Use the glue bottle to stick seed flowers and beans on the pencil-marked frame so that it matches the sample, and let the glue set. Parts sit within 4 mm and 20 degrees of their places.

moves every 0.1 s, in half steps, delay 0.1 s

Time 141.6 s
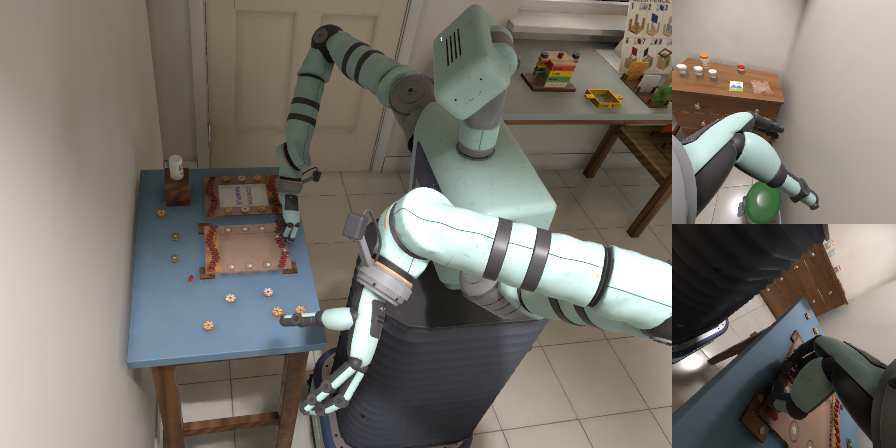C545 R502752489481598496520500402007t514526590i515553591m506537561e519660565 L508634331417555488468472591081t513510603i518411604m503411605e607605339

R510502501m500500502
hold
hold
Rt500502500i500497500
Rt500504500i500495500
Rt500504500
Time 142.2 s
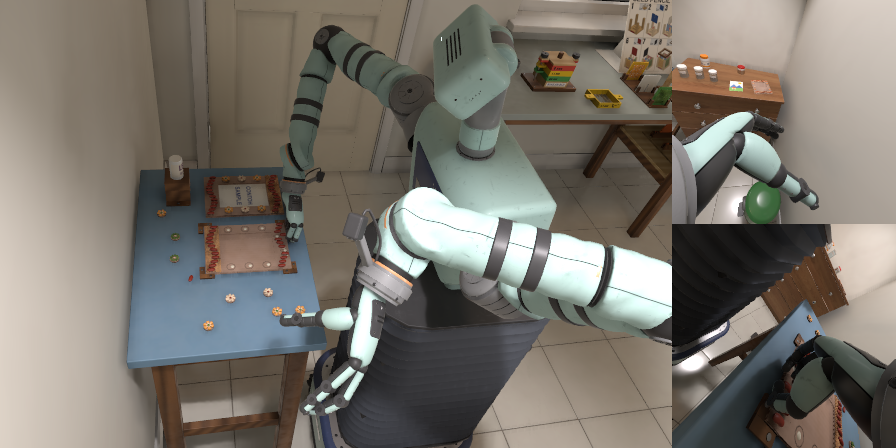C545 R504753489481598496520500402005t514526590i515552592m506537563e519660565 L507634331417555488468472591081t513510603i518411604m503411605e607605339

Rt500503500i500496500
Rt500502500i500498500
Rt500502500
Rt500500499i500498499m500500499
Rt500501500i500499500m499500500
Rt500501499i500499499
R496498498t501503499i501497499m500500499
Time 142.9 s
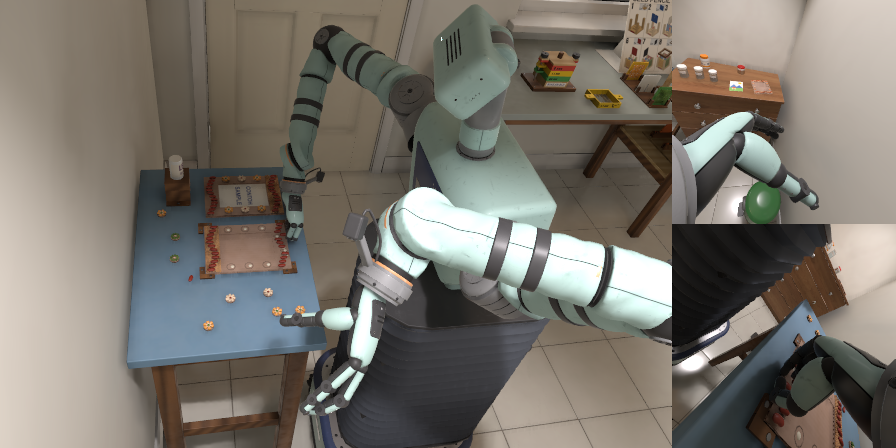C545 R504753489481598496520500402000t514531590i516547591m505537562e519660565 L508634331417555488468472591081t513510603i518411604m503411605e607605339

R490498497t500501500i500501500m500500501
R488498497m500500501
R488498497m500500501
R490496497
hold
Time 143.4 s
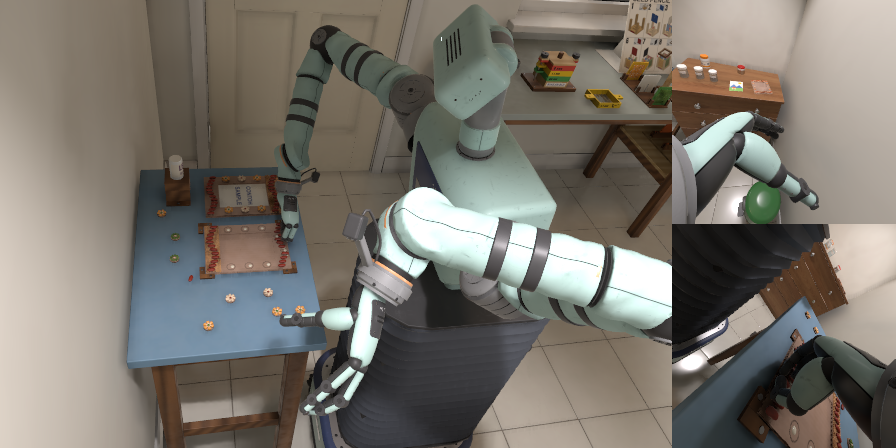C545 R500753488481598496520500402000t515532590i516547591m505536563e517660564 L507634331417555488468472591081t513510603i518411604m503411605e607605339

R504498502
R508498503t500502500i500498500
R508498503t500504500i500496500
R504498502i500496500
R496496498t500499500i500499500
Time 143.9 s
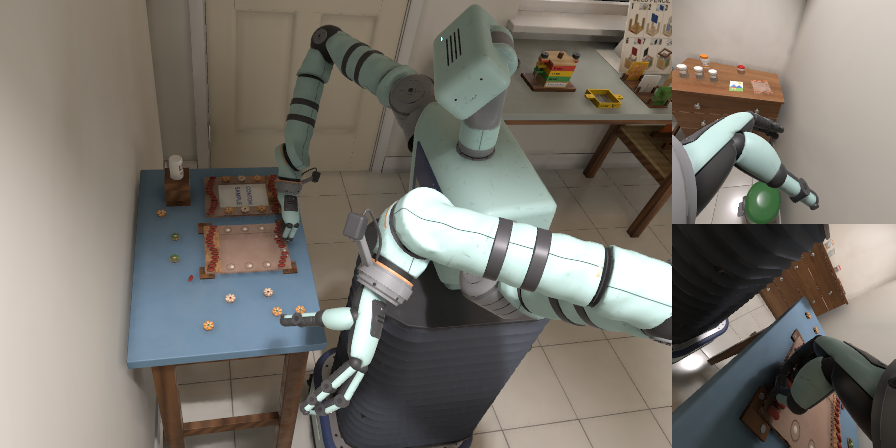C545 R501753489481598496520500402000t515535590i516545592m505536563e518660564 L508634331417555488468472591081t513510603i518411604m503411605e607605339

R492496497t500502499i500497499m500500499
R492498497t501505497i501495497m500500497
R494498499t501506497i501494497
R496498498m500500497
Rt500501499i500499499m500500497
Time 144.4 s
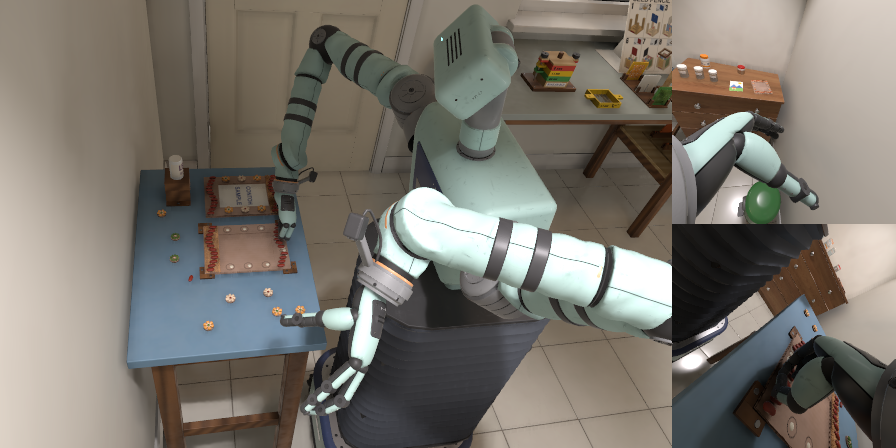C545 R499753489481598496520500402000t515535590i516544591m505536560e517660563 L508634331417555488468472591081t513510603i518411604m503411605e607605339

R504496500
R508492501m500500498
R508486501t500502500
R504482500
R496480496
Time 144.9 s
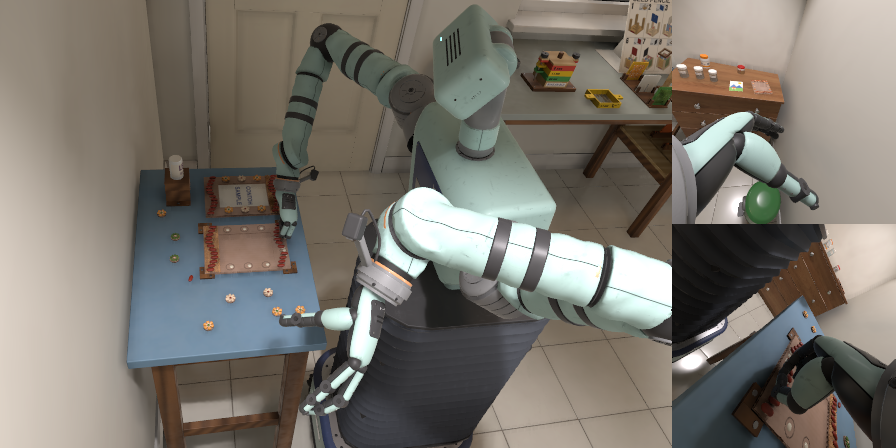C545 R500751489481598496520500402000t515535590i516544591m505537557e518659564 L507634331417555488468472591081t513510603i518411604m503411605e607605339

R485480494
R481484494
R481490496e489494491
R490496497
R498496498
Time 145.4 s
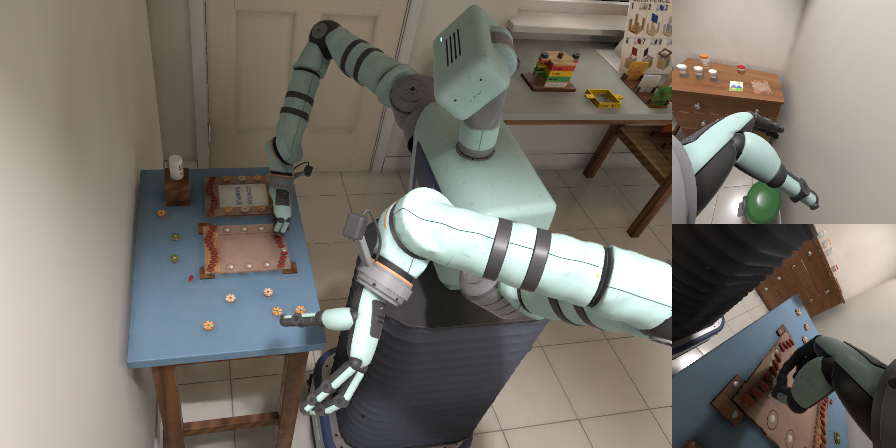C545 R495748487481598496520500402000t515535590i516544591m505536557e516656563 L507634331417555488468472591081t513510603i518411604m503411605e607605339

hold
hold
R502498500
hold
hold
R506500501
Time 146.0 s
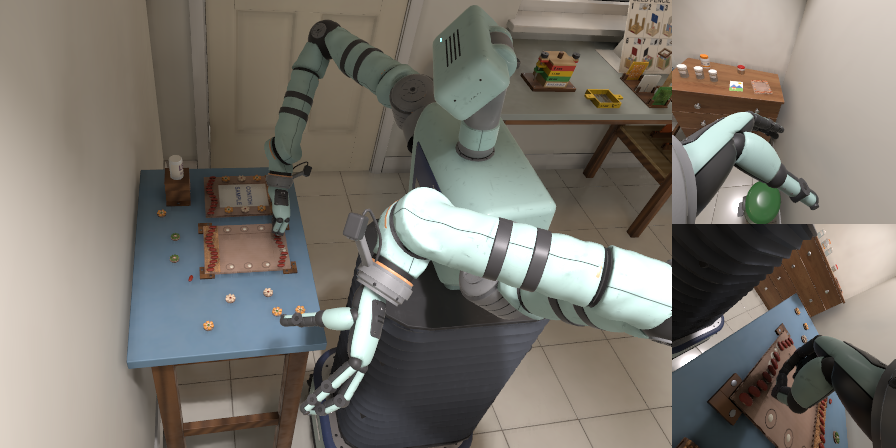C545 R495747487481598496520500402000t515535590i516544591m505536557e516656563 L507634331417555488468472591081t513510603i518411604m503411605e607605339

R513500505500496500500
R521502506500492500500
R525504507500492500500
R521502506500494500500
R515502504500494500500
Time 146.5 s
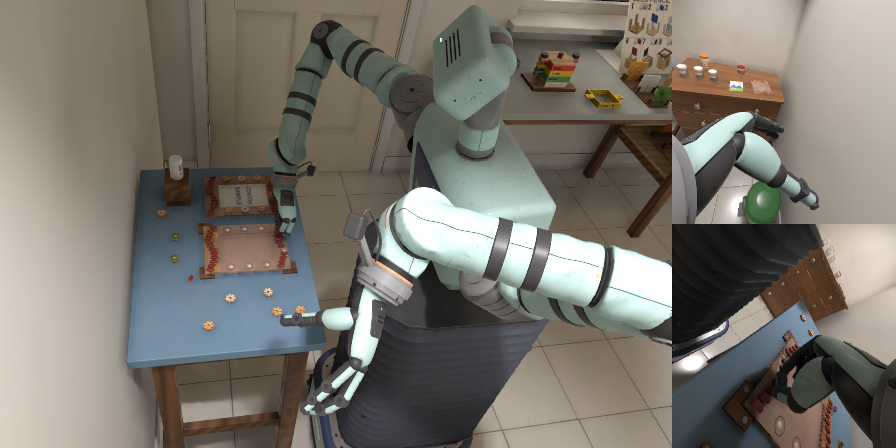C545 R500749489481598495526500403000t515535590i516544591m505536557e518657564 L508634331417555488468472591081t513510603i518411604m503411605e607605339

R508502501
R502504500t500501499
R502508500
R502510500
R502510500
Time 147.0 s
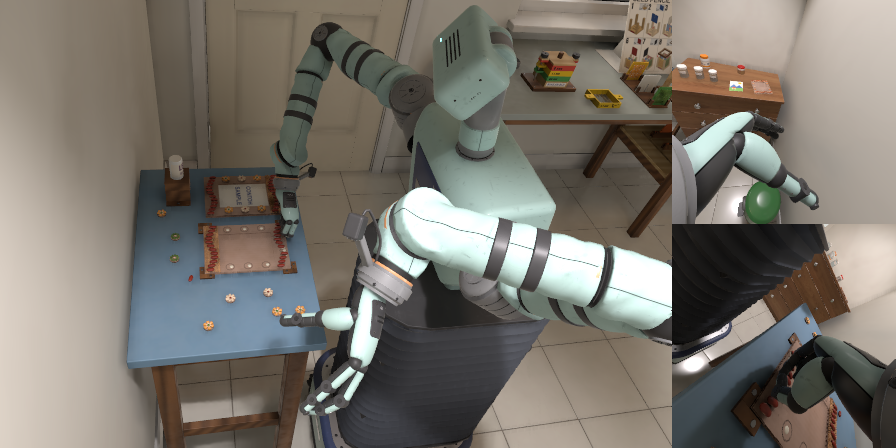C545 R501751489481598494527500404000t514535590i516544591m505536557e518659564 L507634331417555488468472591081t513510603i518411604m503411605e607605339

R500508500
R496504498
R494500497
R492498499
R492498499
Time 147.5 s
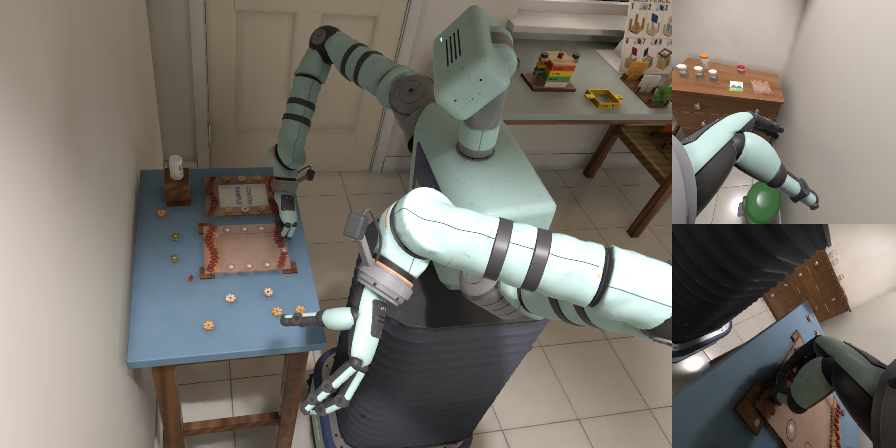C545 R499753489481598495527500404000t515535590i516544591m505536557e517660563 L508634331417555488468472591081t513510603i518411604m503411605e607605339

hold
Rt500503499i501496499
R504496500t500505498i501494497m500501499
R506494501m500500498
R506486501t500501500i500499499m500500498
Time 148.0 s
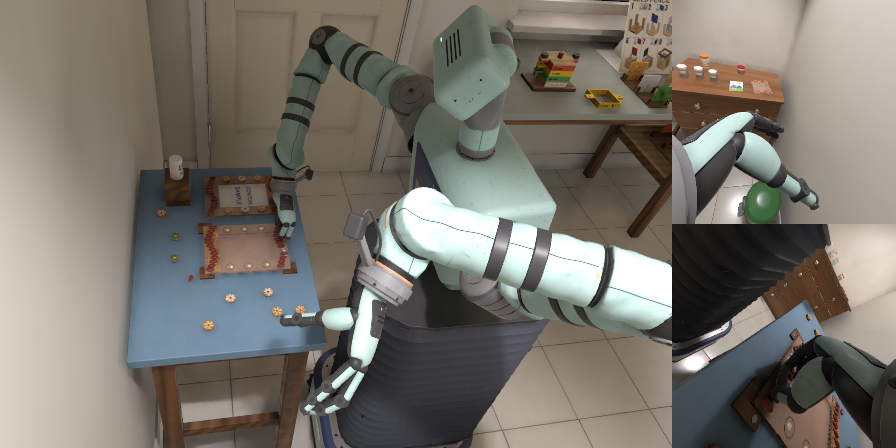C545 R499752489481598495527500404000t515535589i516544591m505537556e517660564 L507634331417555488468472591081t513510603i518411604m503411605e607605339

R504480500m500500499
R496478496m500500501
R485480494i500499499
R481486492t500501499
R481490492m500500501
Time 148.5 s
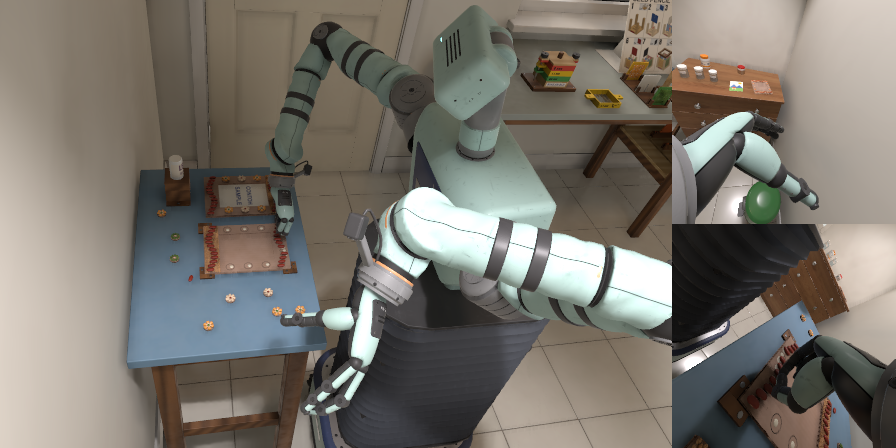C545 R496748488481598495527500404000t515535590i516545591m506537556e517658564 L508634331417555488468472591081t513510603i518411604m503411605e607605339

hold
R498496498m500500501
hold
hold
hold
hold
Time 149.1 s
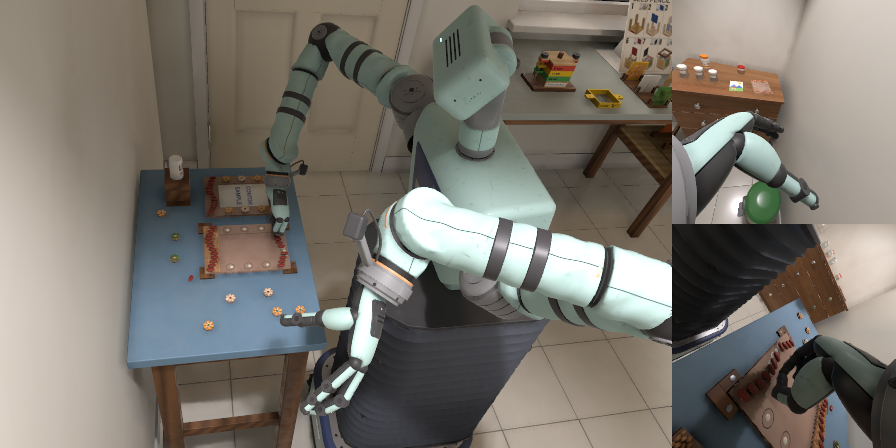C545 R495747487481598494527500404000t514535590i516544591m506537557e516658563 L508634331417555488468472591081t513510603i518411604m503411605e607605339

hold
R502498500e515524510
Re528546519
Ri500498499e533550520
Re532552516
Re534554514
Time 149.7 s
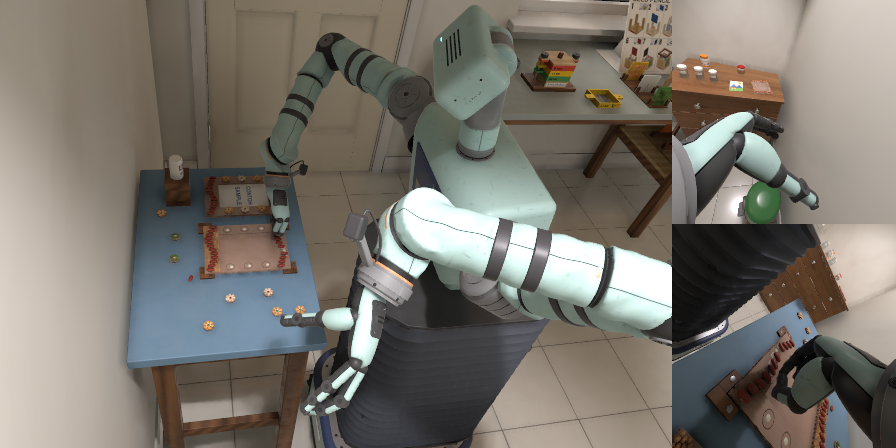C545 R495747487482598495527500404000t514535590i516544591m506537557e523668567 L508634331417555488468472591081t513510603i518411604m503411605e607605339

Re535558510
Re539564505
Re540568501
Re542572495
Re545578489
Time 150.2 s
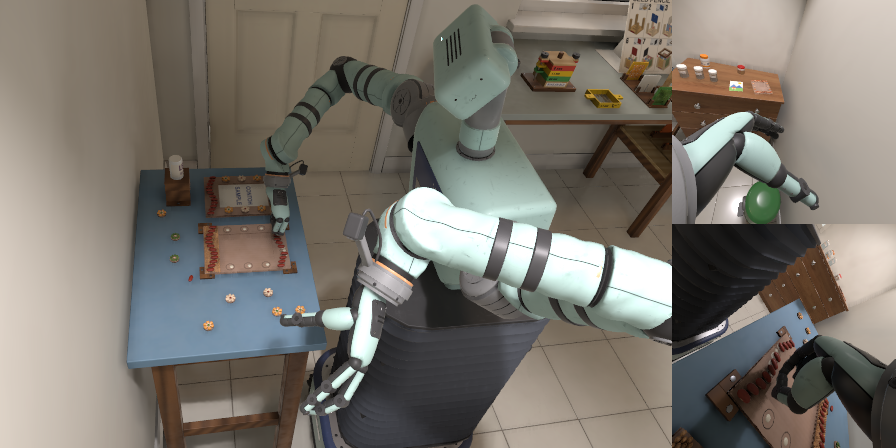C545 R495747487482598494527500404000t514535590i516544591m506537557e534686569 L508634331417555488468472591081t513510603i518411604m503411605e607605339

Re546584480
Re545586471
Re531558474
R500496500502500502500
hold
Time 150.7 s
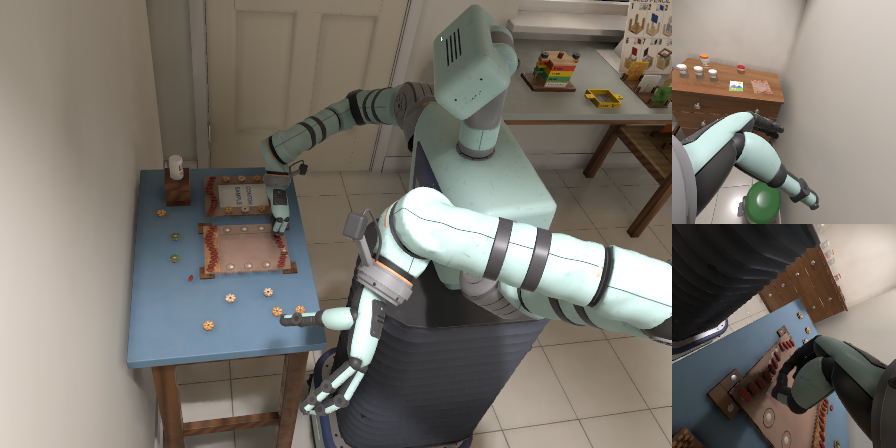C545 R495747487481598495527500404000t514535590i516544591m506537557e544702564 L508634331417555488468472591081t513510603i518411604m503411605e607605339

hold
hold
R502496500498500502500
R502492498499502506500t500497501i500502500m500500502
R500488496497506510500t500492501i499508500m500500504
R493484495497510512500t500489502i499511500m500500504
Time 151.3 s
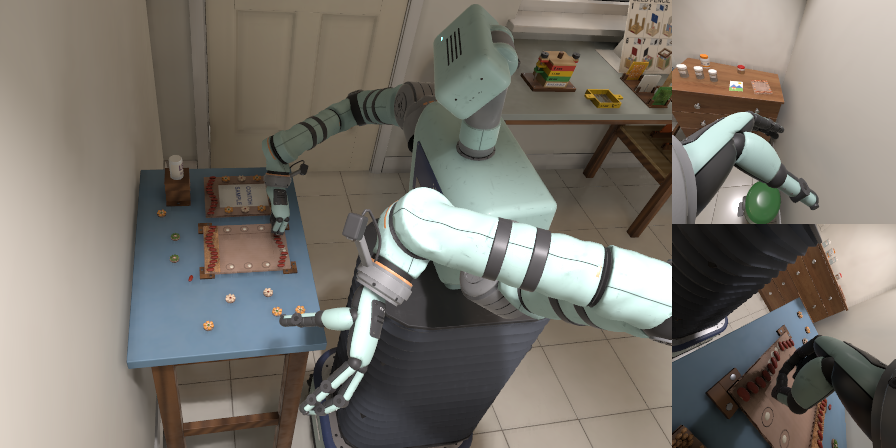C545 R494747487478597495526501403000t514533590i516545591m506537558e545702565 L507634331417555488468472591081t513510603i518411604m503411605e607605339

R487482490497516512500m500500504
R482484484497524512500t500494500m500500502
R478488481499528512500t500498499
R475490479499532510500e503534473
R473490477499534508500e500538468
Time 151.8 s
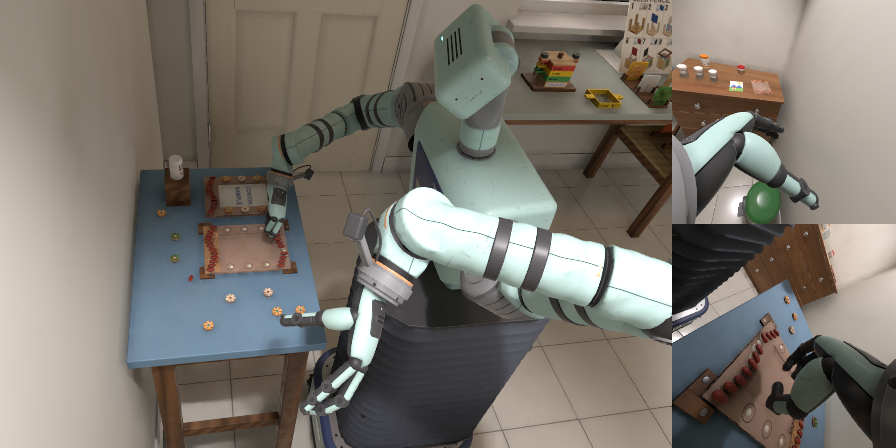C545 R490744484468595498509501400010t514523591i515555591m506536562e547705563 L508634331417555488468472591081t513510603i518411604m503411605e607605339

R473490477501536506500e496538462
R473492477501536506500
R473494477501536506500
R473494475500534504500
R473494475500534502500
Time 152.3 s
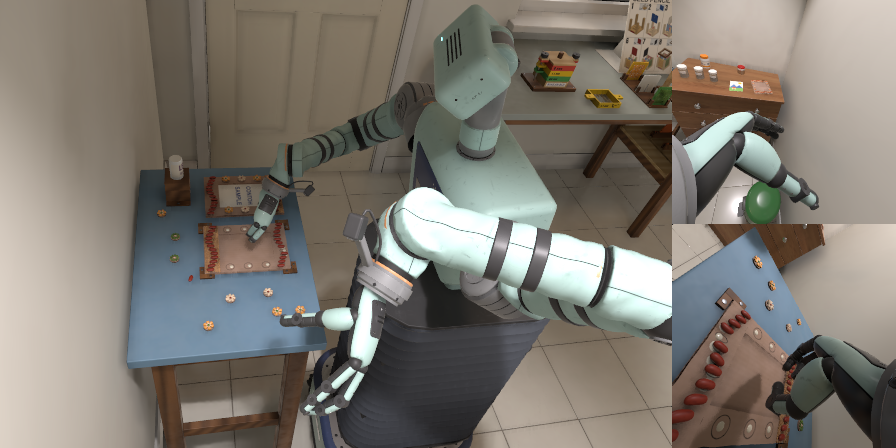C545 R482742478464593510475500403010t514523590i515556591m506536562e545715552 L508634331417555488468472591081t513510603i518411604m503411605e607605339

R473494477500536502500
R473496477500536502500
R473498477502534502500
R473498477502534502500
R473496477500536502500
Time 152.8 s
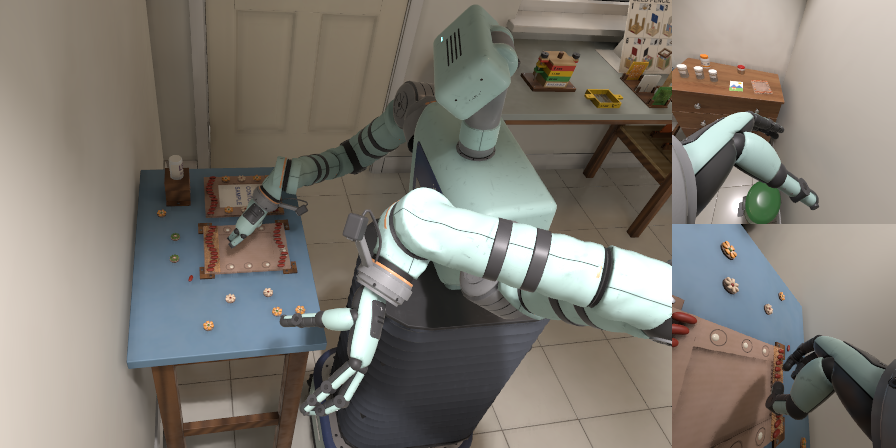C545 R474742471468592521445500417010t514523590i515556591m506536562e541724537 L508634331417555488468472591081t513510603i518411604m503411605e607605339

R473496477500536500500
R473498479500536500500
R473498479500534500500
R473500479498534500500
R473500477498534500500e477498444
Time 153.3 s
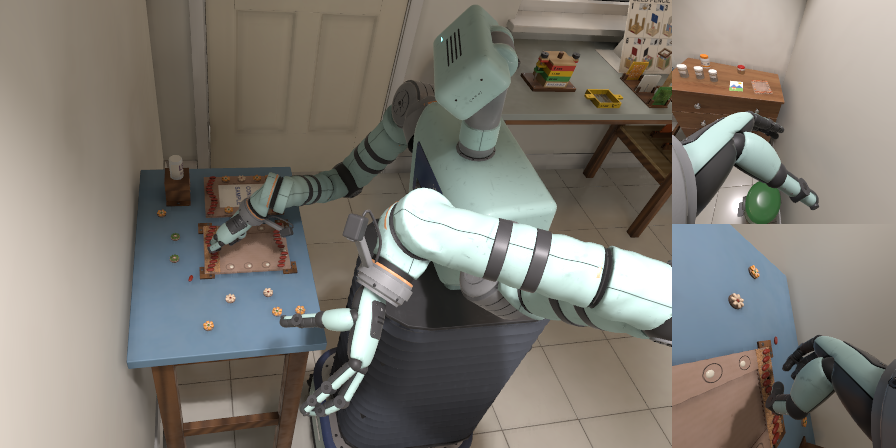C545 R466742465478592531420500440010t514523590i515556591m506536562e538728518 L508634331417555488468472591081t513510603i518411604m503411605e607605339

R473500477498534498500e467490456
R473502479496534498500e465484462
R473502479494534499500e466482466
R473502479492534499500e466480468
R476504481488534499500e468482472
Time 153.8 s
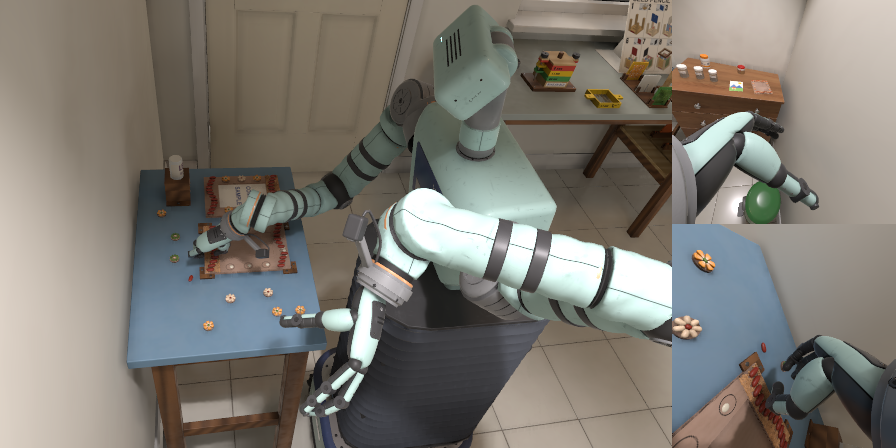C545 R458743458491594532404500473010t514523590i515556591m506536562e528724503 L508634330417555488468472591081t513510603i518411604m503411605e607605339

R478506481486532500500e471480477
R478508482482528500500e474482483
R478510486480526500500e477484493
R483512490478522501500e481486506
R489512491474516501500e484490518
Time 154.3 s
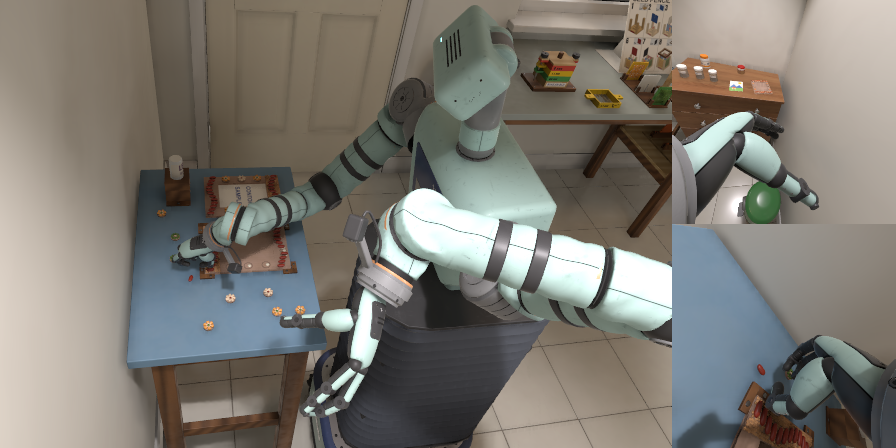C545 R452746452500598521400500500010t514523590i515556591m506536562e523720499 L508635330417555488468472591081t513510603i518411604m503411605e607605339

R494510497476510503500e491494525
R498508500482504502500e495498525
R500504502488500501500
R500502502492500501500
hold
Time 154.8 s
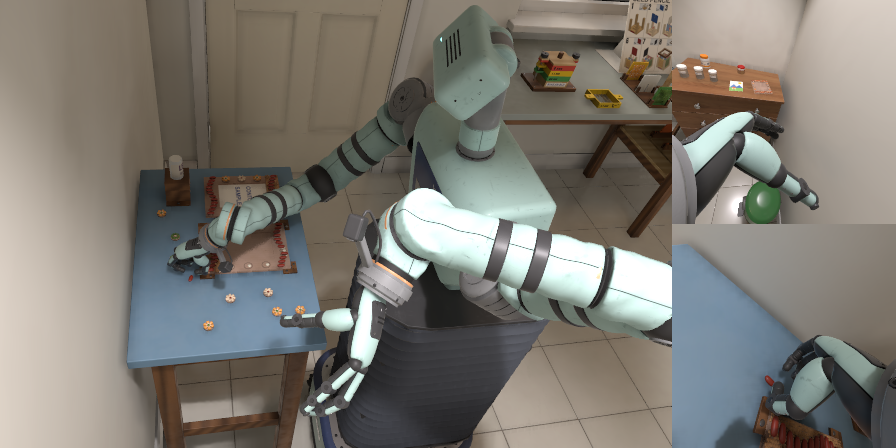C545 R450749450500600502400500508010t514523590i515556591m506536562e521719505 L508634331417555488468472591081t513510603i518411604m503411605e607605339

R502498502498500500500
hold
hold
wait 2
R502502502
R502510502
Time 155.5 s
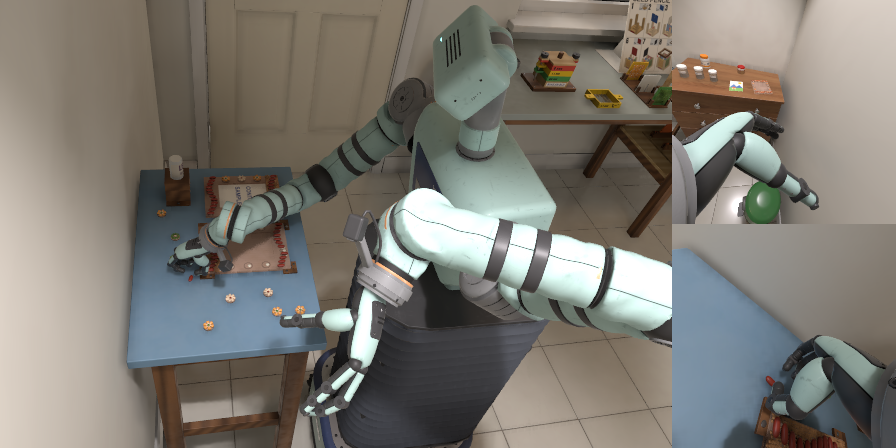C545 R450750450500600501400500508010t514523590i515556591m506536562e521719505 L508634330417555488468472591081t513510603i518411604m503411605e607605339

R500518500
R500520500498498500500
R502518502
R502512502
Rt500499501
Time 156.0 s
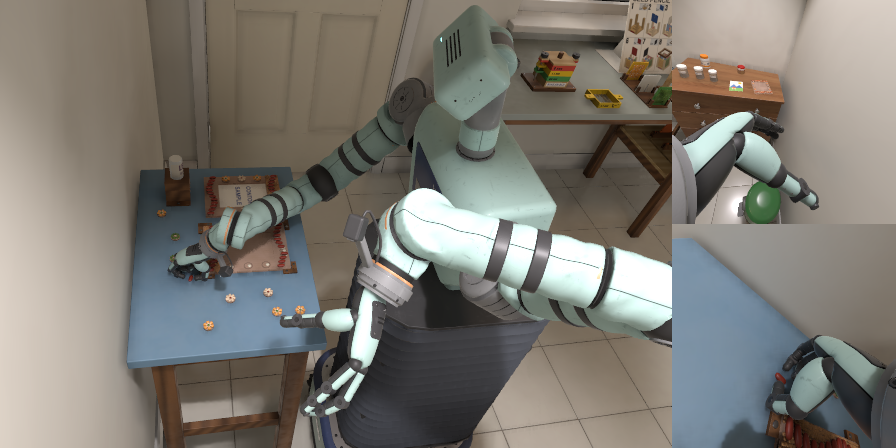C545 R450754450500600500400500508009t515524589i515556591m506536562e522720505 L508634330417555488468472591081t513510603i518411604m503411605e607605339

Rt500503501i500495500
hold
Rt499503501
Rt499503501i501496501
hold
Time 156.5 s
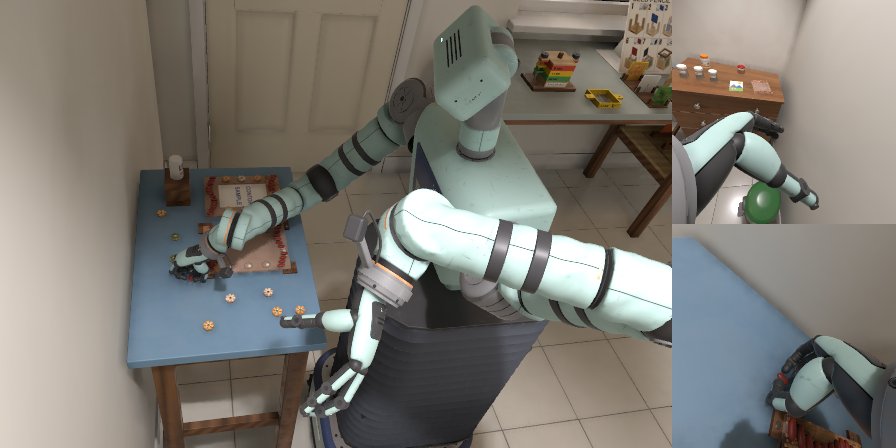C545 R450755450500600500400500508004t516527590i515551591m506536562e522720505 L508634330417555488468472591081t513510603i518411604m503411605e607605339

Ri500496501
Rt499502500i500496500
Rt498503500i500496500
Rt499499500i500499500
Rt499501499i500499499
Rt499503498i500497498m500500498
Rt499505498i501496498m500500497
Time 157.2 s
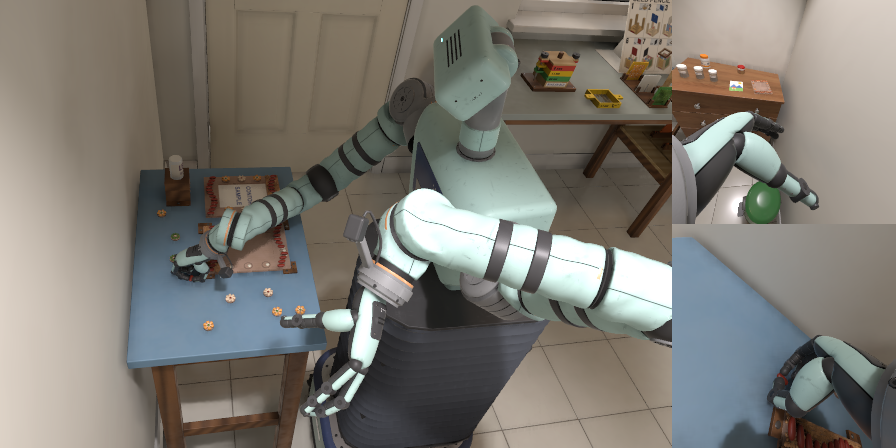C545 R450755450500600500400500508000t516529590i516546590m506536562e522720505 L508634330417555488468472591081t513510603i518411604m503411605e607605339

hold
Rt499505498i501495498m500500497
Rm500500497
hold
Rm500500497
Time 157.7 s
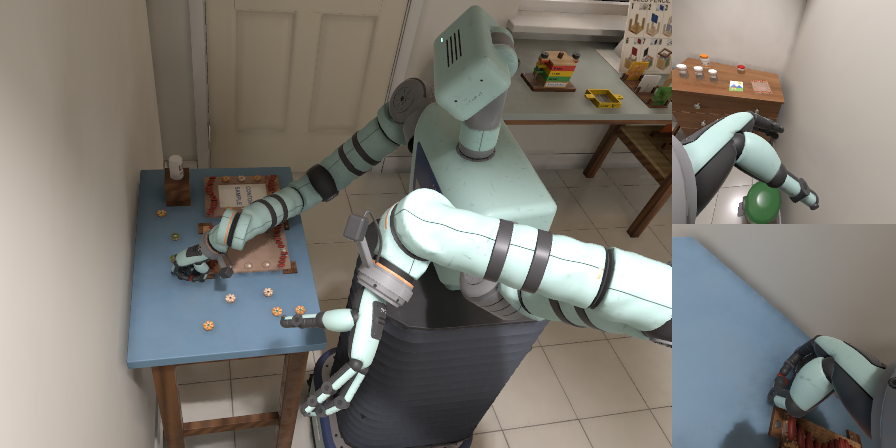C545 R450755450500600500400500508000t516530589i516546591m506537557e522720505 L508634330417555488468472591081t513510603i518411604m503411605e607605339

R502500504502500500500
R502496504504500500500
R502490504508498499500m500500498
R502482504512496499500
R506474503516494498500
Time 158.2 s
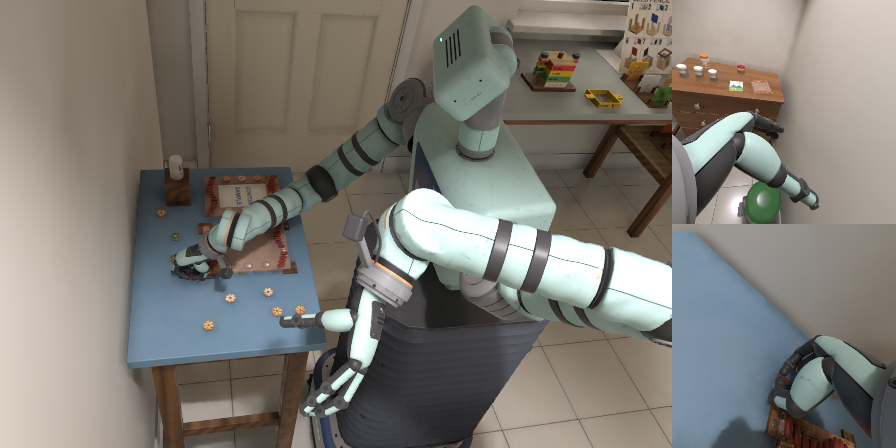C545 R450754450500600505400500507000t515530589i516546591m506537554e521720505 L507634330417555488468472591081t513510603i518411604m503411605e607605339

R513468505522490499500t501505498i501494497m500501499
R517468508522482499500
R523470511520476500500e496496517
R528474515518472502500
R530480517516468502500
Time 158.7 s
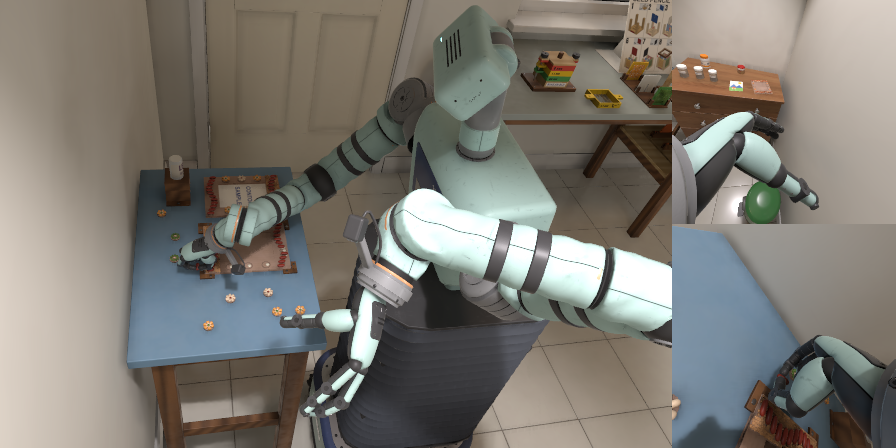C545 R455746453496597525401499488000t515530590i516545591m506538553e520719506 L508634330417555488468472591081t513510603i518411604m503411605e607605339

R530484517512468501500
R530486519508468501500
R530488519506466501500
R532490518506466501500
R532492518504466502500
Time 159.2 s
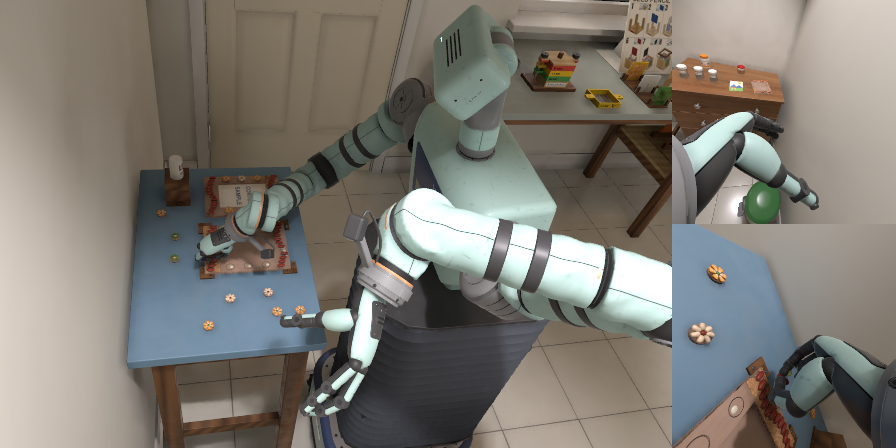C545 R463742458485594530410499457000t515530590i516545591m506538553e523719520 L508634331417555488468472591081t513510603i518411604m503411605e607605339

R532494516502466500500e503484560
R530496519502466500500
R532498518502464500500
R534496518500464500500
R532496518500466498500
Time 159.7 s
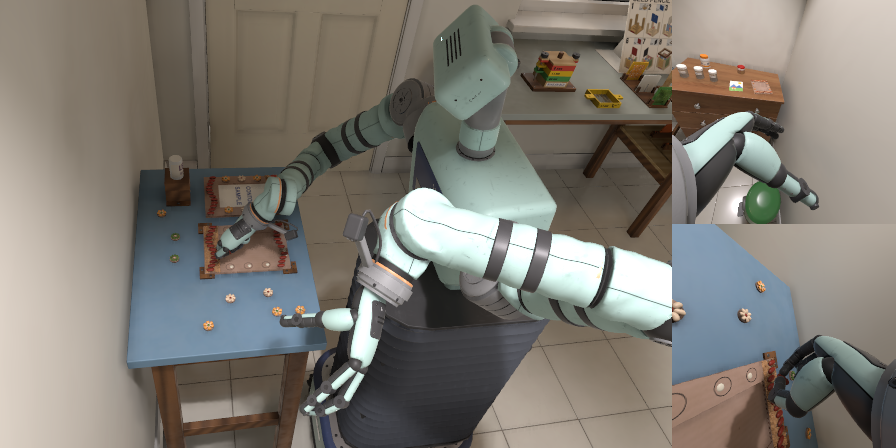C545 R471742462474593525429499429000t515530590i516545591m506538553e525714536 L507634331417555488468472591081t513510603i518411604m503411605e607605339

R532498516500466498500
R532498516498466498500
R532500518498466498500
R530500519498466496500
R530498519498464496500
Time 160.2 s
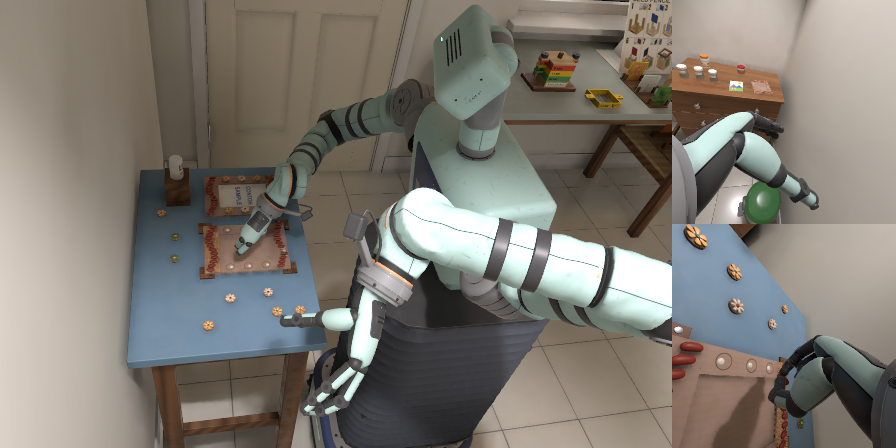C545 R480742467469594515456500410000t515530590i516545591m506538553e527706550 L508634331417555488468472591081t513510603i518411604m503411605e607605339

R532500518498464496500
R532502516497466494500
R530502517499466492500
R530502517499466490500
R530504517499466488500
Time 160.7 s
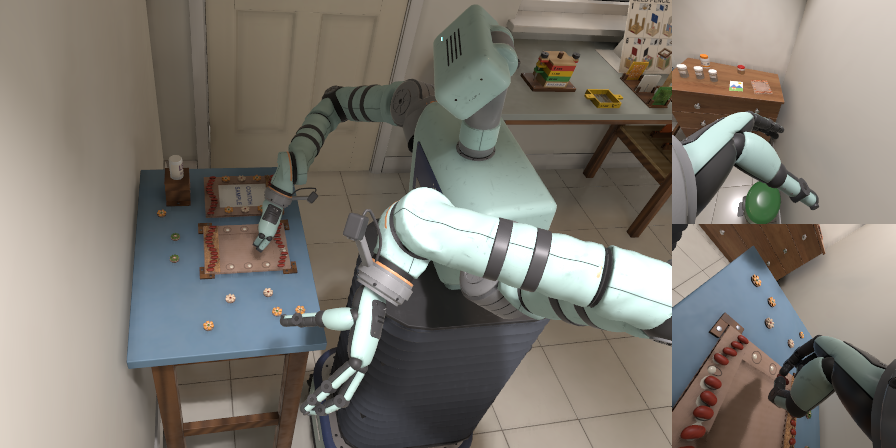C545 R489743471471596504488500401000t515530590i516545591m506538553e528695560 L508634331417555488468472591081t513510603i518411604m503411605e607605339

R528506517498468486500
R526508515500470482500t501505499
R522510514501474478500
R517510510501480476500
R511510507501486478500
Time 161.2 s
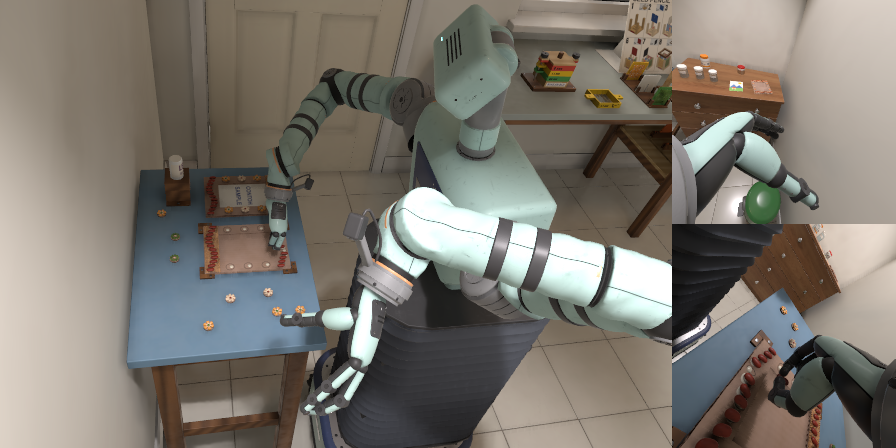C545 R496746475487599498515500401000t516530590i516545591m506538553e525687563 L508634331417555488468472591081t513510603i518411604m503411605e607605339

R506508503504492479500
R504506502502498486500
R502502500501500490500
R502500500
hold
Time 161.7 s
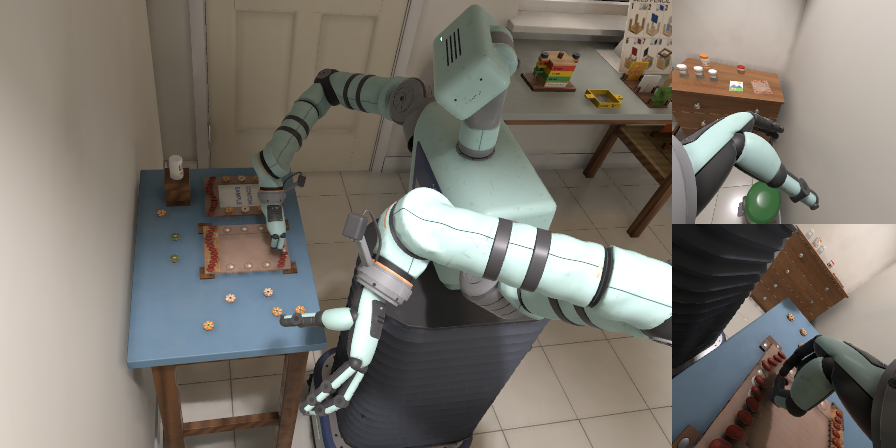C545 R497748475500600500518500402000t516530591i516545591m506538553e522687561 L507634331417555488468472591081t513510603i518411604m503411605e607605339

hold
hold
hold
hold
R502502502
